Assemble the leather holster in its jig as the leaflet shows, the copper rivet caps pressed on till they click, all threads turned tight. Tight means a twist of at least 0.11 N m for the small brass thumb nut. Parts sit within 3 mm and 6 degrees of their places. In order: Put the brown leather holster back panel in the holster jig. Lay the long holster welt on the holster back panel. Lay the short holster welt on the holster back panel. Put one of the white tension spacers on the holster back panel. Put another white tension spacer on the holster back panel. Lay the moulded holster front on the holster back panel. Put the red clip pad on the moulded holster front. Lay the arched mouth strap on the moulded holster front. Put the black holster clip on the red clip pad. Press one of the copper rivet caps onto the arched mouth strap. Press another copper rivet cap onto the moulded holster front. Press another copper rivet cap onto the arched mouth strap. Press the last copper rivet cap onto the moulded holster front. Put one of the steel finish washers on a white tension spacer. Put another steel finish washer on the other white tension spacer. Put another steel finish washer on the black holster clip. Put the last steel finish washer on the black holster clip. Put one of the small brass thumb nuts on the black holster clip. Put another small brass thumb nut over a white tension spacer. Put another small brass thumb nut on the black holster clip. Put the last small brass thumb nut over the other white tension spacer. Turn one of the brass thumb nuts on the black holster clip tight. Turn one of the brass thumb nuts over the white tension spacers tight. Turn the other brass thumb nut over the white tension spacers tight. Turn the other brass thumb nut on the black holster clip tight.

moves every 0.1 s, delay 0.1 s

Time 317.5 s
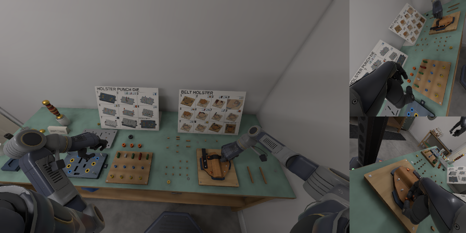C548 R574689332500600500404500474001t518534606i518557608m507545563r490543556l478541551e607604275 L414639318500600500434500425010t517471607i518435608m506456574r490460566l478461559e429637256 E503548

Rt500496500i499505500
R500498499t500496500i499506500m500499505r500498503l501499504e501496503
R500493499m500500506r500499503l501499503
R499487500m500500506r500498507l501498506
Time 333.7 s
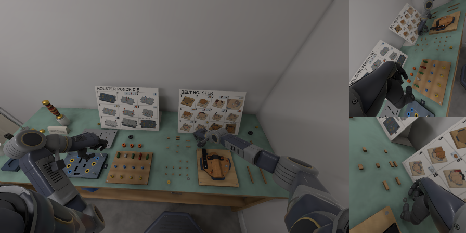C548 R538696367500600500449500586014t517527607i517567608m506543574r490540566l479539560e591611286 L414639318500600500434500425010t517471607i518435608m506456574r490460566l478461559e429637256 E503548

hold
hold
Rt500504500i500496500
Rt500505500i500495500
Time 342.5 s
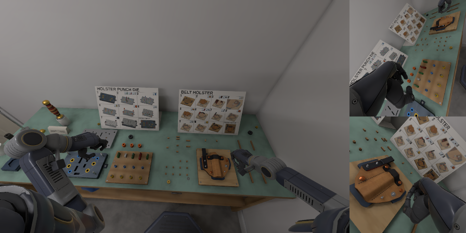C548 R584683327499600500473500596000t517538606i519551607m506544564r489543557l478542552e620596239 L414639319500600500434500425010t517471607i518435608m506456574r490460566l478461559e429637256 E503548

R530509518e505478535
R521517513501501499500e496508514
R511523506e491527498
R503524501500500500500e489530496
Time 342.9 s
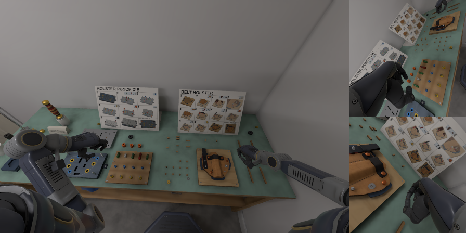C548 R596689335500600500474500596000t517538606i520551607m506544564r489543557l478542552e623587252 L414639318500600500434500425010t517471607i518435608m506456574r490460566l478461559e429637256 E503548

R500519498e491521498
R500511498e495511500
R500506500
R499505500
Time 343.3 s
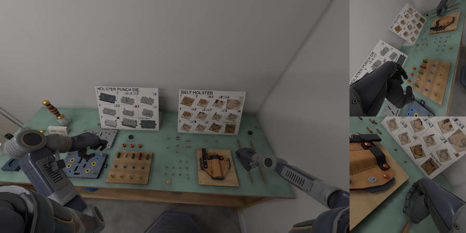C548 R596696335500600500473500596000t517538606i520550607m506544564r489543557l478542552e619597251 L414639318500600500434500425010t517471607i518435608m506456574r490460566l478461559e429637256 E503548

R499503500
R499501501
R499500502
R499500502
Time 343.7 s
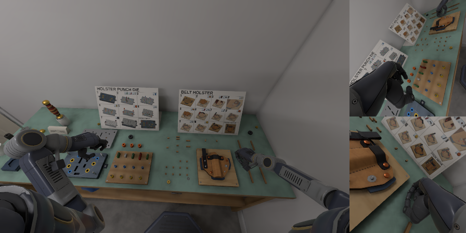C548 R596698336500600500473500596000t517538606i520550607m506544564r489543557l478542552e618599251 L414639318500600500434500425010t517471607i518435608m506456574r490460566l478461559e429637256 E503548

R499500501t500501500i500499499
R499500501t500499500i500501500
Rt500498500i500502500
Rt500496500i500503500
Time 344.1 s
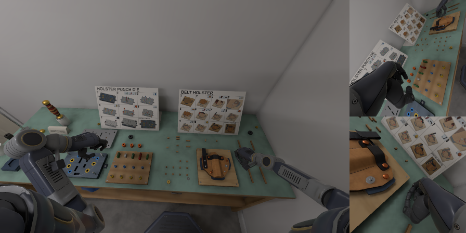C548 R596698337500600500473500596000t517537606i520551607m506544564r489543557l478542552e618599252 L414639318500600500434500425010t517471607i518435608m506456574r490460566l478461559e429637256 E503548

Rt500495500i500504500
Rt500490501i498514501m500499505r500500502l500499501
Rt500492501m500499507r501497504l501498505
R499498499t500496500m500499507r500499504
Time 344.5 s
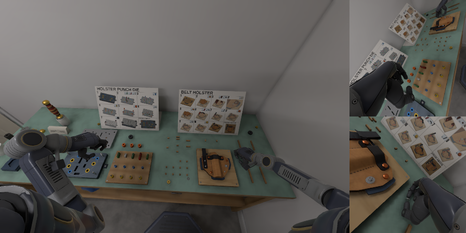C548 R596698337500600500473500596008t517529607i519561607m506543567r490543558l478541552e618599252 L414639318500600500434500425010t517471607i518435608m506456574r490460566l478461559e429637256 E503548

R499487499i499503500m500500505l500499503
R500474498r500500502l500500502e508485494
R500469498m500501502r500500502e508485489
R500471498r500500502l500500502e507485493
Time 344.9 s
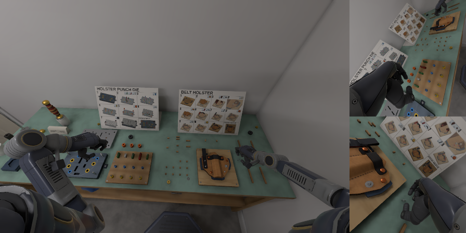C548 R596691337500600500474500596012t517527606i517567608m506543573r490541562l478539557e620595251 L414639318500600500434500425010t517471607i518435608m506456574r490460566l478461559e429637256 E503548

R500481499r500500502e505488497
R499492499l500500502
Rl501500501
Rr500499501
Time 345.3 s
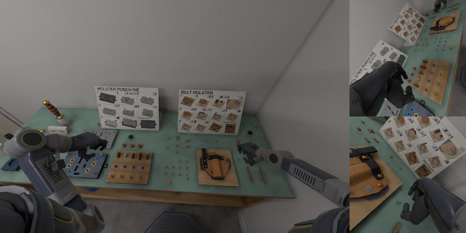C548 R596684336500600500473500596013t517527606i517567608m506544574r490541565l478539559e622590249 L414639318500600500434500425010t517471607i518435608m506456574r490460566l478461559e429637256 E503548

hold
Rr500499501
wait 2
R497510502
R496520503
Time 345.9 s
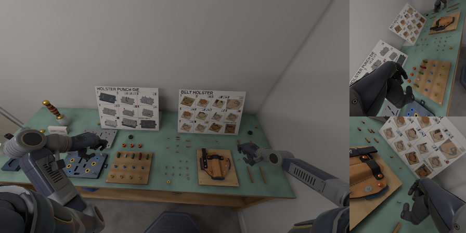C548 R596684336500600500473500596013t517527606i517567608m506544574r490540566l479539559e622590249 L414639318500600500434500425010t517471607i518435608m506456574r490460566l478461559e429637256 E503548

R496521503
R498518501
R498515500
R498511501
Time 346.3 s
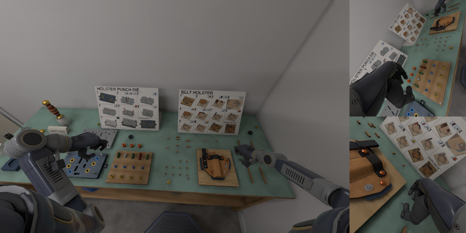C548 R595693338500600500474500596013t517527606i517567608m506544574r490540566l479539559e619597251 L414639318500600500434500425010t517471607i518435608m506456574r490460566l478461559e429637256 E503548

R499505503
R499501504
R499497503e501497506
R499493502e503493505
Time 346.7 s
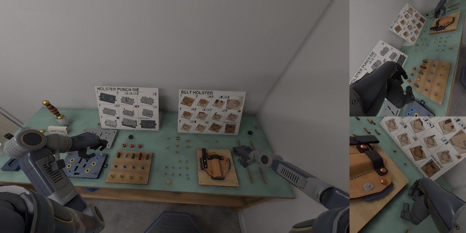C548 R594696339500600500473500596013t517527606i517567608m506544574r490540566l479539559e617600253 L414639318500600500434500425010t517471607i518435608m506456574r490460566l478461559e429637256 E503548

R500487499e505490501
R500483496e506488496
R502479494e507486494
R502479493e507485493
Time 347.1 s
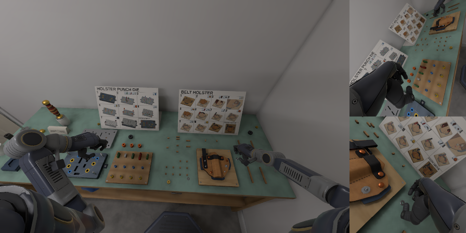C548 R594691339500600500473500596013t517527606i517567608m506544574r490540566l479539559e620595253 L414639318500600500434500425010t517471607i518435608m506456574r490460566l478461559e429637256 E503548

R502487495
hold
hold
hold
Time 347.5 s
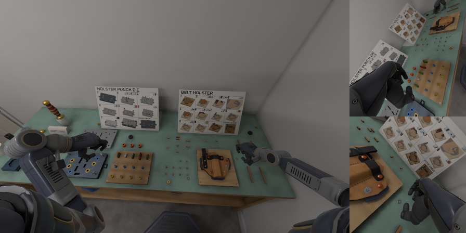C548 R595686338500600500473500596013t517527606i517567608m506544574r490540566l479539559e622591251 L414639318500600500434500425010t517471607i518435608m506456574r490460566l478461559e429637256 E503548

R499499499
R499499499
hold
hold
R499511500
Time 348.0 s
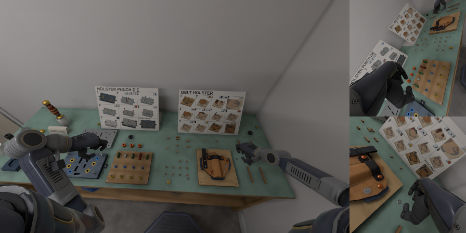C548 R595686338500600500473500596013t517527606i517567608m506544574r490540566l479539559e622591251 L414639318500600500434500425010t517471607i518435608m506456574r490460566l478461559e429637256 E503548

R498523500
R498525500
R499520500
R500514499
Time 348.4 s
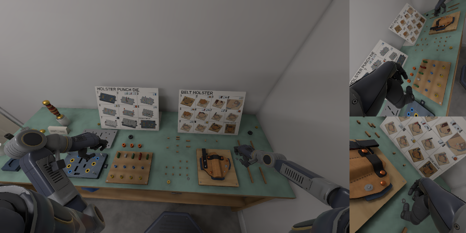C548 R594694338500600500473500596013t517527606i517567608m506544574r490540566l479539559e619597252 L414639318500600500434500425010t517471607i518435608m506456574r490460566l478461559e429637256 E503548

R500509499e497506502
R500504499e499502503
hold
hold
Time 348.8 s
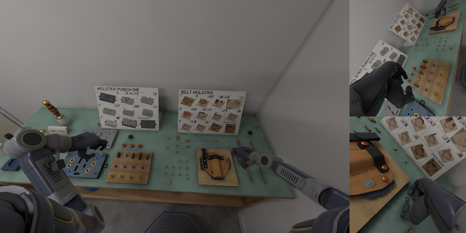C548 R594698338500600500474500596013t517527606i517567607m506544574r490540566l479539559e617600253 L414639318500600500434500425010t517471607i518435608m506456574r490460566l478461559e429637256 E503548

Rt500504500i500496501
Rt500505500
Ri500495500
Ri500495500
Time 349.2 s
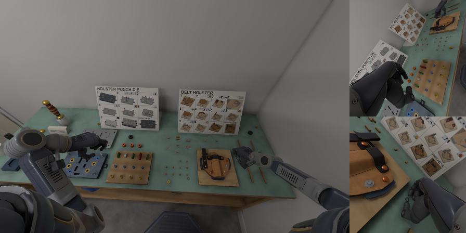C548 R595698338500600500474500596008t517531606i518564608m506544574r490540566l479539559e617600253 L414639318500600500434500425010t517471607i518435608m506456574r490460566l478461559e429637256 E503548

Rt500501500i500495500
Rt500501500i500496500
Rt500502500i500496500
Rt500503500i500496501
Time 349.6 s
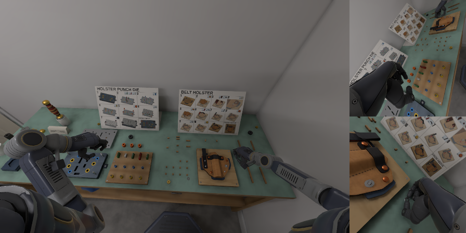C548 R594698338500600500473500596003t517533607i518559608m507544574r490540566l479539559e617600253 L414639318500600500434500425010t517471607i518435608m506456574r490460566l478461559e429637256 E503548

Rt500500499i500499499
Rt501503498i501497498m500500498r500500498l500500498
Rm500500497r500500497
Rt501504498i501496499m500500497r500500497l501500497
Rt500504498m500500497r500500497
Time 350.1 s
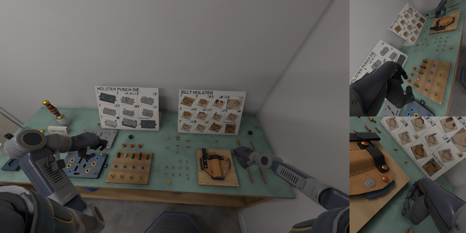C548 R595698338500600500473500596003t518533606i519558607m507544572r490540564l479539558e617600253 L414639318500600500434500425010t517471607i518435608m506456574r490460566l478461559e429637256 E503548

Rm500500497r500500497l501500498
R499500499i500496498m500500497r500500497l500500498
R499497499
R499493499m500500497r500501498l500501498
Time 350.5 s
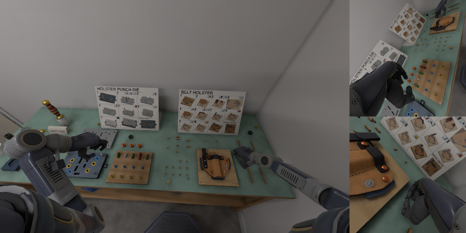C548 R595698338500600500474500596003t518533607i519558608m507544568r490540561l479539555e617600253 L414639318500600500434500425010t517471607i518435608m506456574r490460566l478461559e429637256 E503548

R500489499
R500487499t500503498m500500498
R499479499t500502499i501497499r500501499
R500470499m500500501r500501500l500500501e510477498
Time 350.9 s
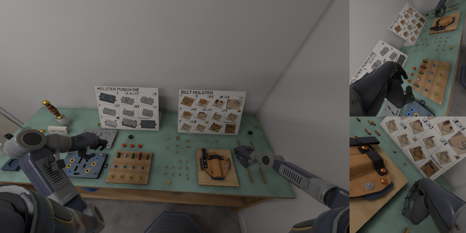C548 R594694338500600500473500596003t518533607i518558608m507544565r490541559l479540553e619597252 L414639318500600500434500425010t517471607i518435608m506456574r490460566l478461559e429637256 E503548

R500467499m500500502r500501501e510476498
R499471500e507481497
R499483500e504489497
R500494499
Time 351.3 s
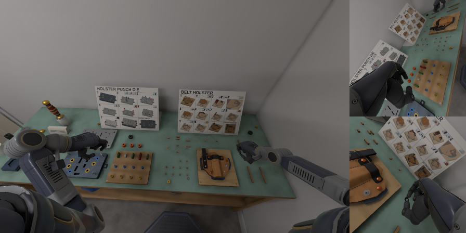C548 R594681338500600500473500596003t518533607i519558608m507544567r490542559l478540554e623588251 L414639318500600500434500425010t517471607i518435608m506456574r490460566l478461559e429637256 E503548

hold
hold
R487499495i500497498m500500501
R473500489t500503498
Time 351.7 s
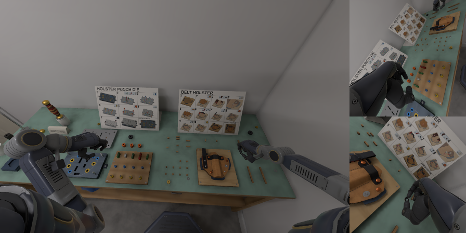C548 R594680338500600500474500596003t518533607i519558608m507544567r490542560l478540554e623587251 L414639318500600500434500425010t517471607i518435608m506456574r490460566l478461559e429637256 E503548

R464500481t500504498i500496498m500500499
R461499475r499500499l500500499
R464499468m500500498
R469500465i501495498
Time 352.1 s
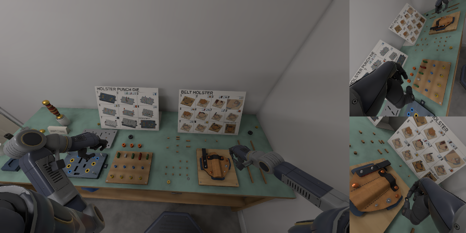C548 R578680329500600500474500596003t518533607i518558608m507544567r490542559l478541554e620596242 L414639318500600500434500425010t517471607i518435608m506456574r490460566l478461559e429637256 E503548

R475503470t500505497i501494497m500501498r500501498l500501499
R481508478t500506497m500501498l500501498
R489514487t500505498m500501498r500501498
R495517494t500504498i501495497m500500499
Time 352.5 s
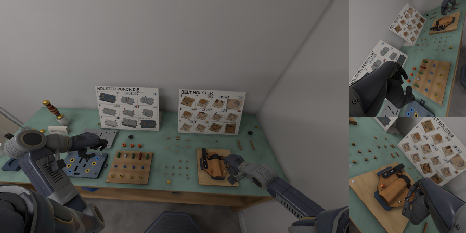C548 R568682318500600501474500596003t517533607i518558608m507545564r490542557l478541552e613606228 L414639319500600500434500425010t517471607i518435608m506456574r490460566l478461559e429637257 E503548

R499512498m500499500l501500500
Rm500499501r500500501l501500501
hold
hold
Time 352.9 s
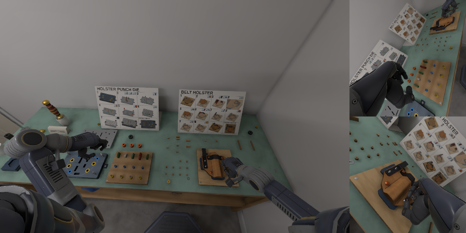C548 R568687317500600500473500596003t517533607i518558608m507544564r490543557l478542552e611608227 L414639319500600500434500425010t517471607i518435608m506456574r490460566l478461559e429637256 E503548

hold
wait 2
R499500500
R499501499
R499502499
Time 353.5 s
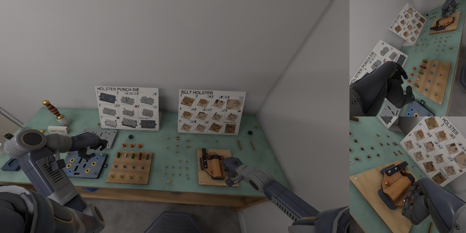C548 R568687317500600500473500596003t517533607i518558608m507544564r490543558l478542552e611608228 L414639319500600500434500425010t517471607i518435608m506456574r490460566l478461559e429637256 E503548

R500502499
R500503499
R500505499
R499506499
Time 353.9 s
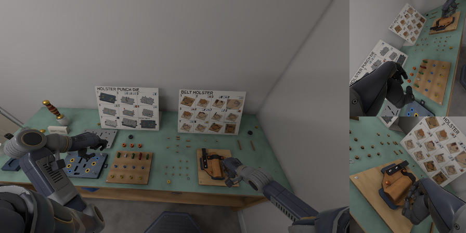C548 R568688317500600500473500596003t517533607i518558608m507544564r490543558l478542552e611609228 L414639319500600500434500425010t517471607i518435608m506456574r490460566l478461559e429637256 E503548

R500505499
Rt501506497i501495498r500500499l500500499
Rm500501499
Rt501507497i501494498
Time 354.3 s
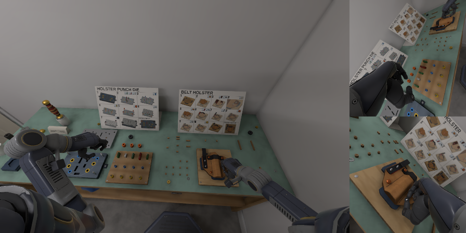C548 R568690317500600500473500596003t517533607i519557607m507544564r490543557l478542552e611610228 L414639319500600500434500425010t517471607i518435608m506456574r490460566l478461559e429637256 E503548

Rm500501499r500501499
Rt501507496m500500499
Rl500500499
hold
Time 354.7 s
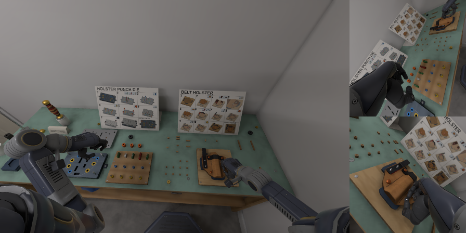C548 R568690317500600500473500596003t517533607i518557608m507545563r490543556l478542551e611610228 L414639319500600500434500425010t517471607i518435608m506456574r490460566l478461559e429637256 E503548

Rt501506497i501495498
Rt500502499i500498499
Rt500499500i500501500l500500501
Rt500497500i500502500
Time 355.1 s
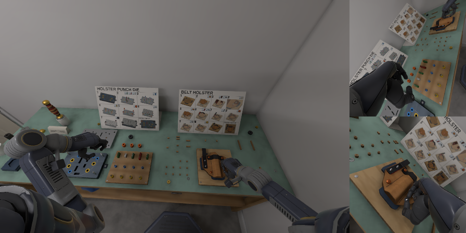C548 R568690317500600500473500596003t517533607i518557608m507545563r490543556l478541551e611610228 L414639319500600500434500425010t517471607i518435608m506456574r490460566l478461559e429637256 E503548

Rt500495502i500504500
Rt500495500i499506500m500500501r500499501l501500501
Rt500499499m500499505r500498503l501499503
Rm500500506r500496504l500500503
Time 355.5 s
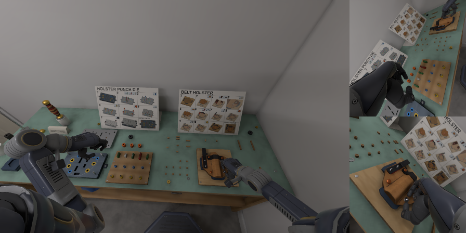C548 R568690317500600500473500596011t517528608i518563608m507545563r490543557l478541552e611610228 L414639319500600500434500425010t517471607i518435608m506456574r490460566l478461559e429637256 E503548

Rm500500506r500498506l501498505
Rm500500506r500500504l500500503
R499499499r500500503l500500502
R499493499m499499503r500500502l500500502
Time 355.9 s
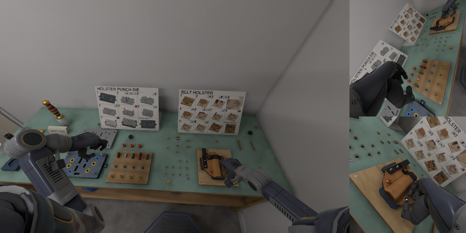C548 R568690317500600500473500596010t517529607i518564608m507544572r490540563l478540557e611610228 L414639319500600500434500425010t517471607i518435608m506456574r490460566l478461559e429637256 E503548

R499486499r500500502
R499479499m500500501r500500502
R494476498500499500500t500498500i500503500
R477483496500491500500l501499501
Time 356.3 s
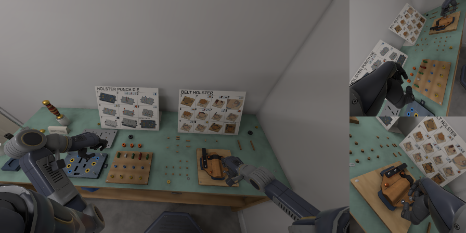C548 R567683317500600500473500596010t517529607i518564608m506544574r490540565l478540559e612608227 L414639319500600500434500425010t517471607i518435608m506456574r490460566l478461559e429637256 E503548

R461492494500482500500
R452497493500479500500
R450499493500479500500
R450500493500478500500
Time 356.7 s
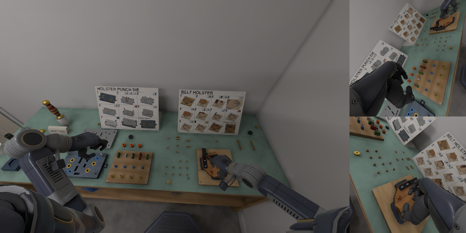C548 R550679314500600500449500586013t517527607i518567608m506544574r490540566l479539559e614606235 L414639319500600500434500425010t517471607i518435608m506456574r490460566l478461559e429637256 E503548

R451500493500478500500
R452500493500479501500
R454500493500479501500
R462500493500481500500
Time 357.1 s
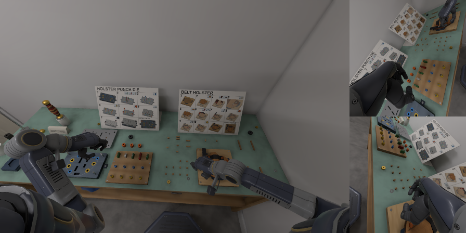C548 R528680311500600500424500565013t517527607i518567608m506544574r490540566l479539560e613607253 L414639319500600500434500425010t517471607i518435608m506456574r490460566l478461559e429637256 E503548

R473500495501485500500
R486500497501492501500
R496499498
hold
